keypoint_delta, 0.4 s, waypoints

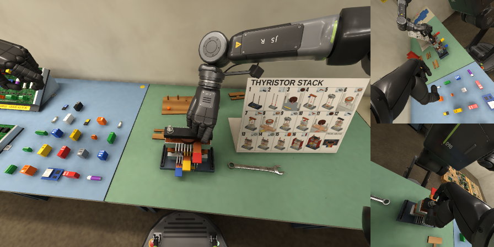R 62 364 249, 0 100 0, -26 0 -96, 17, tips 17 25 106, 17 70 108, 6 44 74, -10 40 66, -22 39 60. L -401 246 301, 0 100 0, -100 0 0, 17, tips 17 -25 106, 17 -69 108, 6 -44 74, -10 -40 66, -21 -39 60. Base. Head 0 48. Camera 563, 0 79 62, 100 0 0

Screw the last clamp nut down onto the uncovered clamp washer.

R497503507488502477523497485t500500500i500499500m501500500r500500500l500500499 L500500499505499501496499501t500500501i500500500m500500500r500500500l500500500 B500500500 E501500
